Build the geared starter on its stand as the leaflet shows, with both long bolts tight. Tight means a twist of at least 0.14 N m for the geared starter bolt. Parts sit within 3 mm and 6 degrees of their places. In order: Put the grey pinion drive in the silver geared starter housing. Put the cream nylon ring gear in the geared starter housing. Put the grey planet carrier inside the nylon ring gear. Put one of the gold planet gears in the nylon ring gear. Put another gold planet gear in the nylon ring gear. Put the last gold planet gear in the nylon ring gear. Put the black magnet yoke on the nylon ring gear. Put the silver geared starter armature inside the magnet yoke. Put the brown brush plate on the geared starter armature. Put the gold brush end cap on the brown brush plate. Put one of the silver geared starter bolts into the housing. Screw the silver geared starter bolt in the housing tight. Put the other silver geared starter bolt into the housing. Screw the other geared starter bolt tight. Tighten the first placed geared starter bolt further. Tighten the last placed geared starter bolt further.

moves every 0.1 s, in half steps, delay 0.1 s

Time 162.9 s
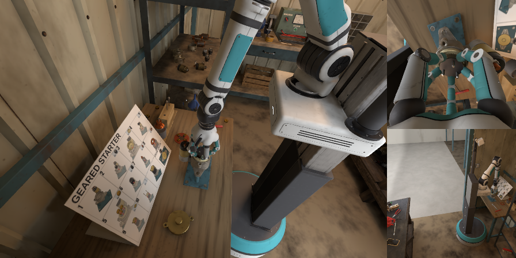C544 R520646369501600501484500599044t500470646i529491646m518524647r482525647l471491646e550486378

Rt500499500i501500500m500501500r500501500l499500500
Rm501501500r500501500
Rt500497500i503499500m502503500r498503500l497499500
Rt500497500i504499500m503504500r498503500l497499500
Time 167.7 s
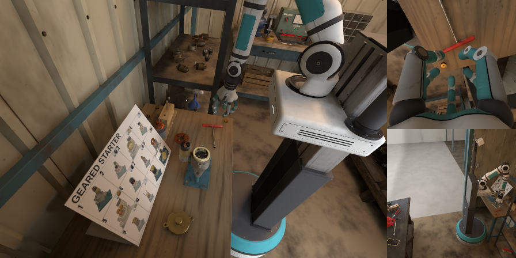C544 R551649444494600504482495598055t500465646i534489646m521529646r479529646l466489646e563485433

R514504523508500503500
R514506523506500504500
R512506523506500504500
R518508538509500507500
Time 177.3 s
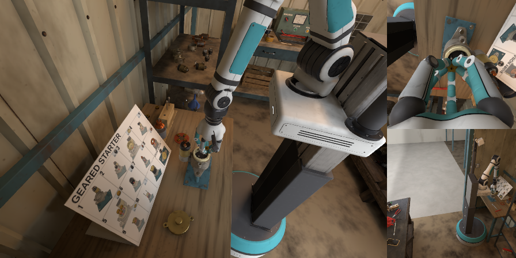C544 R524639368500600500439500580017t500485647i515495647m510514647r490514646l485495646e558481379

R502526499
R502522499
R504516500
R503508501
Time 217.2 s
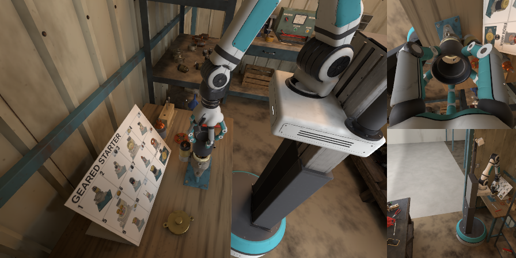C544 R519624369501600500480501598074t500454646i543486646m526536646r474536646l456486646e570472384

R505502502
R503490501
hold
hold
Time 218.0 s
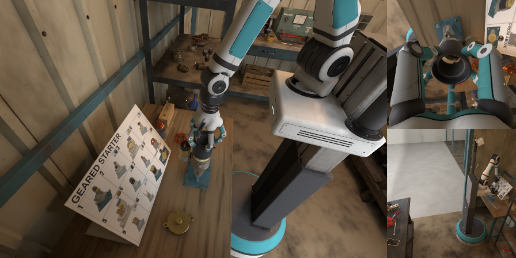C544 R520629369501600499479501598074t500454646i543487646m526536646r474536646l456486646e565475383

R501508502
R503506501
R503506501
hold
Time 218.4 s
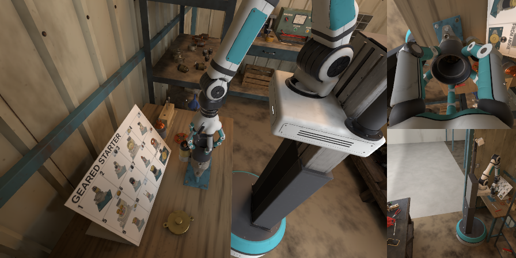C544 R520633369501600499479501598074t500454646i543486646m526536646r474536646l456486646e562477382

hold
R503496501
hold
R503502501t500520494i472509490m484477490r517477490l528509490
R503500501t500507499i490503498m494492498r506492498l510503498
Rt500499500i500500501m500500501r500500501l500500501
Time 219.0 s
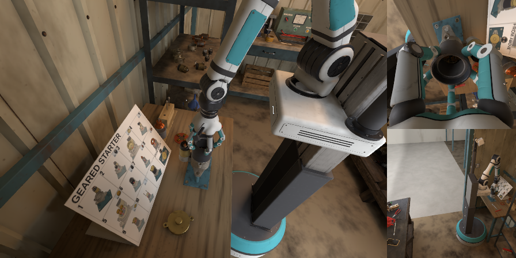C544 R520633369501600499479501598074t500454646i543487646m526536646r474536646l456486646e561478381

Ri501500500m500501500r500501500l499500500
R503498503t500499500
Ri500500499m500500499r500500499l500500499
Rt500498500i502499500m502502500r499502500l498499500
Rt500497500i503499500m502502500r498502500
Rl498499500
R503498501t500499500i502499500m502502500r499502500
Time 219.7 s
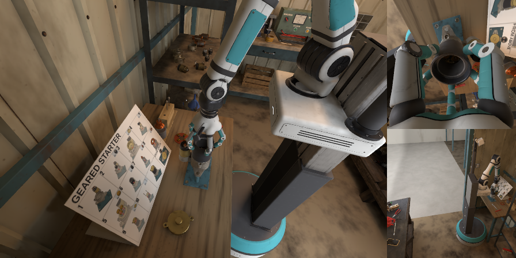C544 R520633369501600499479501598083t500449646i547485647m529539646r471540646l452485647e561478381

hold
R503486501r499501500
R503466501
R502454504500498504500
R497454508499492509500
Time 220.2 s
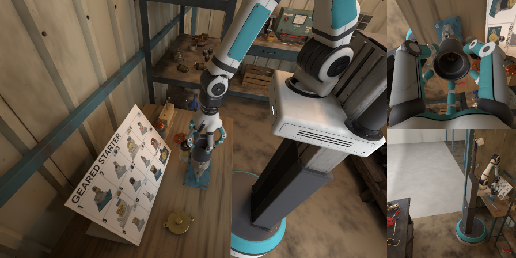C544 R520628369500600499479501598085t500448646i548485647m530541646r470541646l451485647e564476382

R489460515497484514500
R480470525498478520500
R474476532499474524500
R472480533500474526500
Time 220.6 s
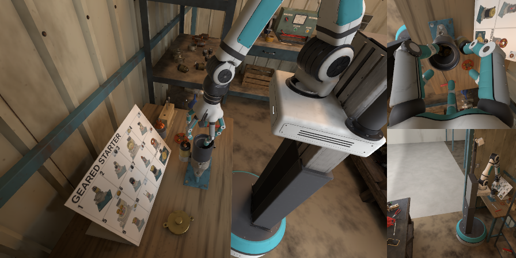C544 R516621373488599497467499594086t500448646i548485647m530541646r470541646l451485647e573471386

R472482533502474527500
R472484533506474526500
R472484533508474525500
R469484536510474524500
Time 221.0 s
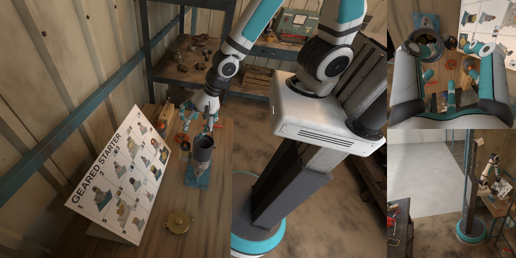C544 R509617379470595495450488586086t500448646i548485647m530541646r470541646l451485647e577469390

R466484540511474521500
R465486540515474520500
R465486542516474519500
R465486542517476521500
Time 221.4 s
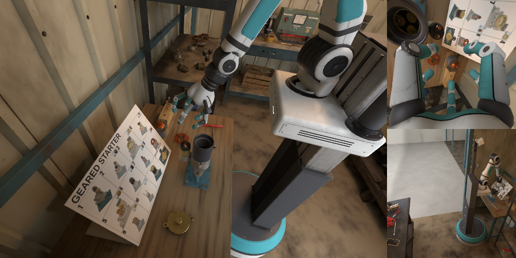C544 R501614387456590497437472572086t500448646i548485647m530541646r470541646l451485647e577469392

R467486541519476520500
R468486539521478520500
R468486537521478520500
R465488540523478514500
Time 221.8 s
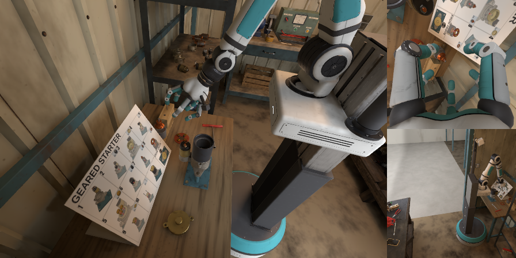C544 R493611395444583500431453555086t500448646i548485647m530541646r470541646l451485647e576469395

R463488543525476509500
R461486542526476505500
R459486543527476502500
R459486543526476500500
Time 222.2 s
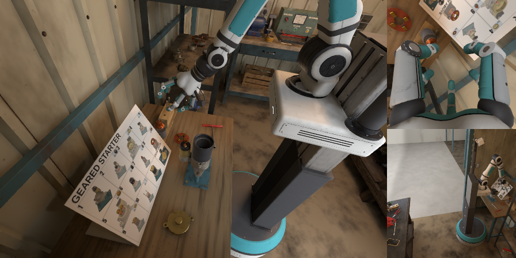C544 R484609404439579505426441531086t500448646i548485647m530541646r470541646l451485647e573470397

R465488540523478499500
R472490533520482501500
R483492522513488501500
R494494511
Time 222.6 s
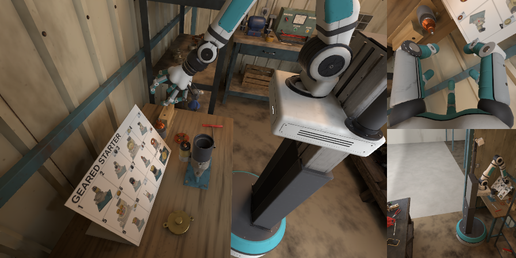C544 R476607411438578508422438510086t500448646i548485647m530541646r470541646l451485647e570472399

hold
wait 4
R504498500
hold
hold
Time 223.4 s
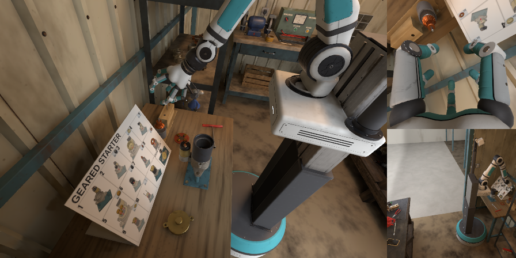C544 R476607412438578508422438508086t500448646i548485647m530541646r470541646l451485647e570472400

hold
R492510512500500489500t500503500i497501500m498498500r502498500l503501500
R479522524501500480500t500507500i493502500m496495500r504495500l507502500
R476532525500500478500t500510500i490503500m494492500r506492500l510503500
R482536518498500479500t500511500i489503500m493491500r507491500l511503500
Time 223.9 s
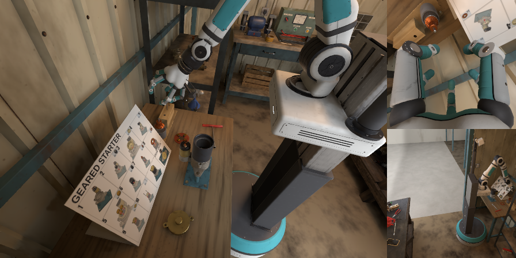C544 R474609414444582508418443508081t500451646i546485647m528539646r471539646l454485647e566474401

R487536516497502477500t500511500i489504500m493491500r507491500l511503500
R489544515498502473500t500511500i489504500m493491500r507491500l511503500
R487558516496500469500t500502499i497501499m499498499r501498499l503501499
R486566514495500467500t500510496i485505494m491488495r509487495l515505494
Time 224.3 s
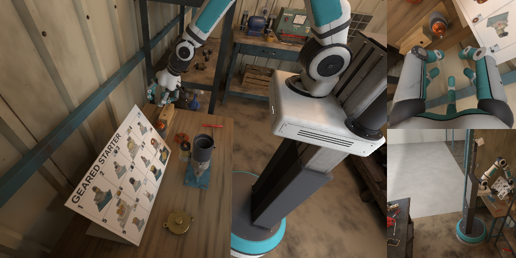C544 R470618417460591507409459509054t500466646i533490647m520528646r479529646l467489647e556480403

R489568511495500467500t500502500i498500500m499499500r501499500l502501500
R495568509495500467500i499500502m499499502r501499502l502501502
R498568505493500468500t500498502i504499502m502502502r498503502l496499502
R498562505495500472500t500510496i486505493m491488494r509487493l515505493
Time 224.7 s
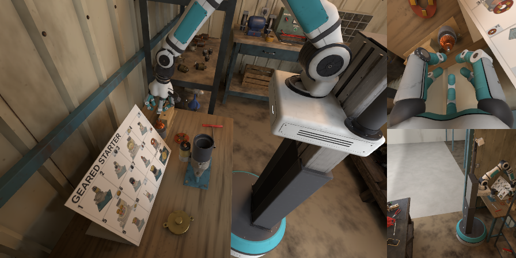C544 R468634420484599504402484510043t500470646i527491646m517524645r483524646l473491646e542493406

R499554503495500478500t500499500i500500501m500500501r500499500l501500500
R501546502497500488500t500499501i501500501m501501501r499500501l499500501
R503542501i507497503m504505503r496506503l492497503
R503540501r498503502l496499502
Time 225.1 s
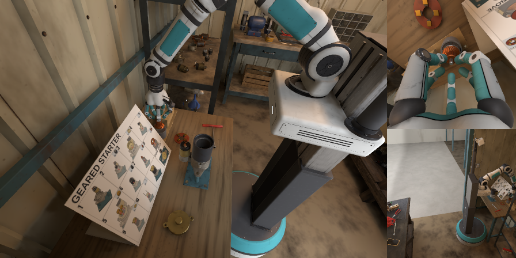C544 R468647420501600500401501511037t500471645i524492646m515521646r485521645l476492645e533506408

R503538501i502499501l498499501
R503524501
hold
hold
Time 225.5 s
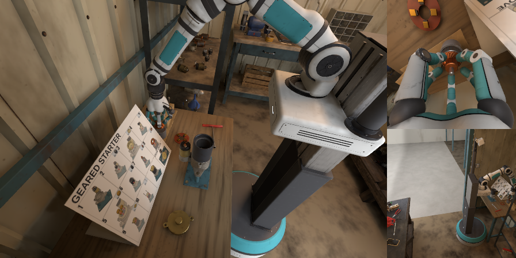C544 R468654420501600500401501511042t500471646i527491647m517523646r483524647l473491647e530511409

R503498501
Ri499501500r501498500l501500500
Rt500504500i495502500m498497500r503496500l504501500
Ri495502500m497496500r504495500l505502500
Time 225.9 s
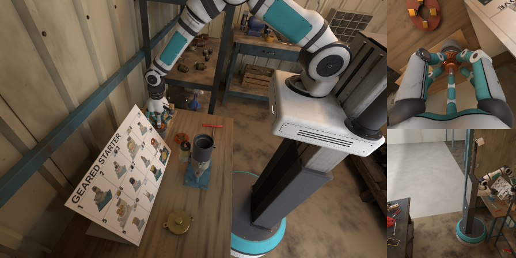C544 R468655420500600500401500511041t500471646i527491647m517523646r483523647l473491647e530511409

Rt500504500i494502500r504495500l505502500
Rt500504500i494502499m497496500r504495499l505502500
Rt500504500i494502499m497496500r504495499l505502500
Rt500504500i495502500m497496500r503495500l505502500
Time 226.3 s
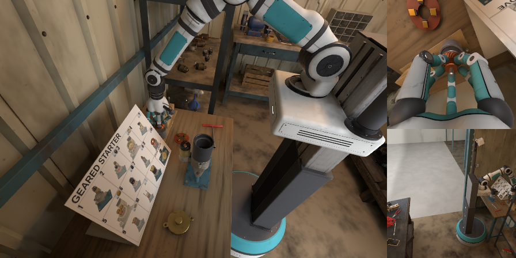C544 R468655420500600500401500511029t500476646i520493647m513519647r488517647l479493647e530511409

Rt500504500i499500500m497496500r500499500l505502500
Rt500499500i500500499m497496500r500500499l501500499
Rt500503498i492502496m497495497r505494496l507502496
Rt500515492i477507487m488483487r514481487l522507487
Rt500525485i465511475m481473475r521471475l534511475
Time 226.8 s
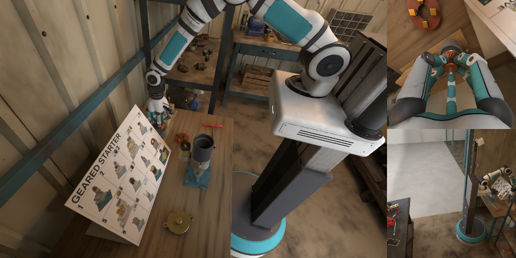C544 R468655420500600500401500511024t500478647i520494647m511515647r489516647l481493647e530511409

R503496501t500528482i462513469m478470471r523469470l538513469
R503474501i462512469
R501446502
R500424500m479470471l536512470
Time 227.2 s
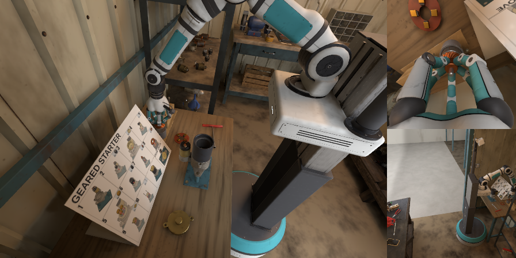C544 R468652420501600500401501511020t500480646i518495646m510514646r490514646l483494646e531511409

R506414498
R523412482
R541414464
R557420449
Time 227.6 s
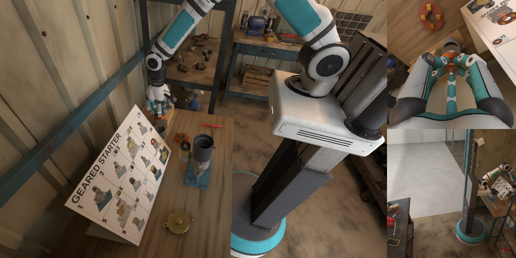C544 R471635417500600500401500511020t500480646i518495646m511514646r490514646l483495646e538499407

R559424444
R563428442
R564430439
R566432439i462511469r521469471l536511470
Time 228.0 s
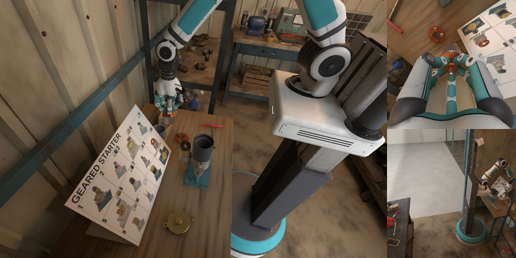C544 R484620404500600501401500511020t500480646i518495646m511514646r490514646l483495646e551484400

R566434439
R568438438
R569440437
R571444435
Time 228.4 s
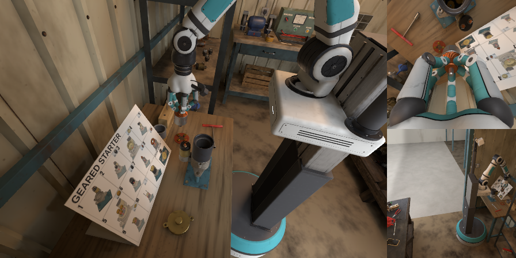C544 R498608391500600501401500511020t500480646i518495646m511514646r490514646l483494646e567473394

R571448435
R573458431
R573470431
R560496445
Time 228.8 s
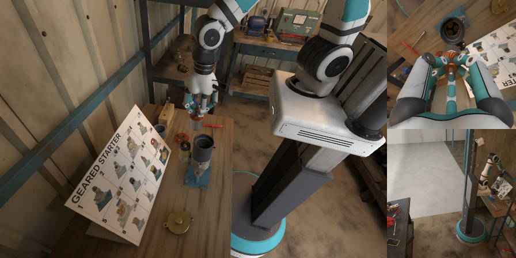C544 R513599376500600501401500511020t500480646i518495646m511514646r490514646l483494646e584466390

R540522464
R519522484
hold
R501494502
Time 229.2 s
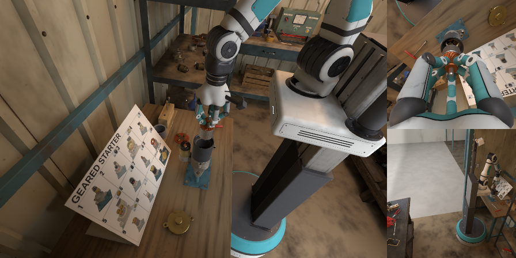C544 R520602369500600501401500511020t500480646i518495646m511514646r490514646l483494646e587466389

hold
R503496501t500527481i462510469r521469472
R502512499
R502534499
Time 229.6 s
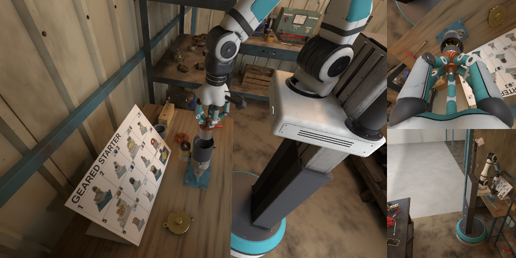C544 R520603369500600500401500511020t500480646i518494646m511514646r490514646l483494646e587466389

R503546501
R501544502
R503532501
R503520503
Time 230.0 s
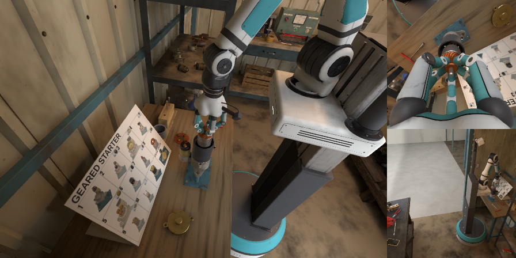C544 R520614368501600500401501511020t500480646i518494646m511514646r490514646l483494646e579468386

R503520503
R503528503
R503530501
R503528501
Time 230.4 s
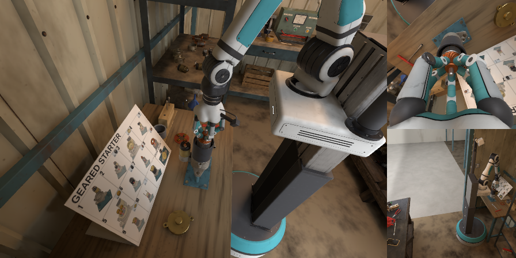C544 R520620369501600500401501511020t500480646i518494646m511514646r490514646l483494646e573471384

R503522501
R503516501
R503512501
R503512501
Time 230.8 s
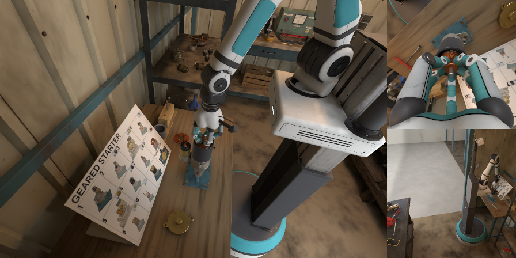C544 R520626369500600500401500511020t500480646i518494646m511514646r490514646l483494646e567474383

R503506501
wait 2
R503500501t500517490i475506484m486480484r513480485l524507484
R503498501t500503499i495501498m497496498r503496498l505501498
Rt500499500i501500500m500501500r500501500l499500500
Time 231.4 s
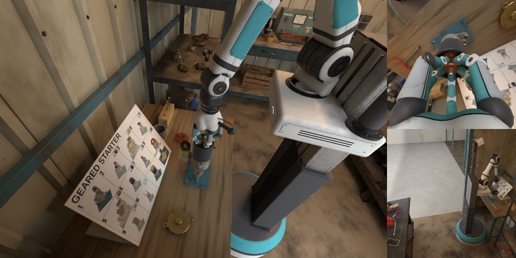C544 R520628369500600500401500511021t500480646i519494646m511514646r490514646l482494646e565475382

hold
Rt500500499m500500499r500500499
Rt500500499i500500499m500500499r500500499l500500499
R503498501t500497499i502499499m502502499r498502499l498499499
Ri503499500l497499500
R503494501t500498500i502499500m501501500r499501500l498499500
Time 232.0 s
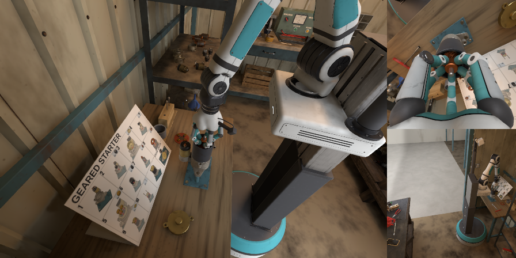C544 R520628369500600500401500511027t500477645i522494646m513517646r488517646l479493646e565475382

R503474501t500496501i505498500m503504501r496505501l495498500
R503454503t500492501i507497500m505507501r494508501l492497500
R503444503499502503500t500489501i510496500m507510501r493510501l489497500
R501446508499502507500t500488500i511496500m507510500r493510500l488496500
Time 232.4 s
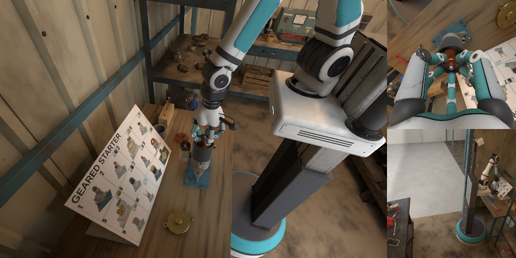C544 R520622369500600500401500511041t500470646i527491646m516522646r484523646l473491646e570472383

R492456527497500519500t500488500i511496500m507510500r493510500l488496500
R484472550494500528500t500489500i511496500m507510500r493510500l489496500
R475492571496500532500t500489500i511496500m507510500r493510500l489496500
R469508582501500530500t500489500i511497500m507510500r493510500l489497500
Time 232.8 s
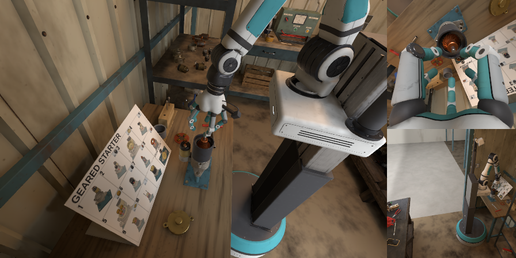C544 R517614376484599497402485512070t500455646i540487646m525534647r475535647l459487646e581467389

R463522589503502524500t500491500i510497500m506509500r494508500l490497500
R463532589505502522500t500495500
R469532573506502519500m502503500
R480528556506500515500
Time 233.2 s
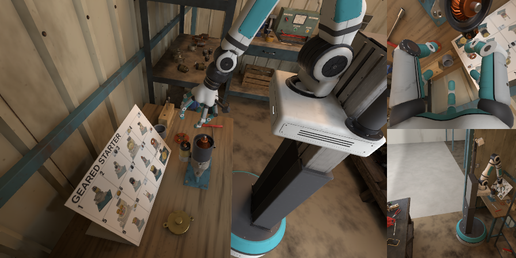C544 R508619393467594500406468512092t500445646i551483646m531544647r469543647l449483646e577469394

R485524549507500512500
R487524547505502513500
R482536551508502520500
R478552558511502528500
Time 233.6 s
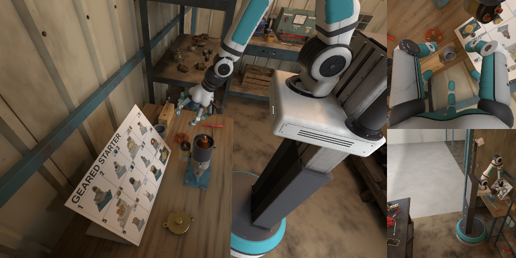C544 R504625403458591504410458511093t500445646i552483646m532544647r469544647l448483646e569472398

R478562558510502520500
R481566549505502502500
R488560533502502488500
R494548517500502483500
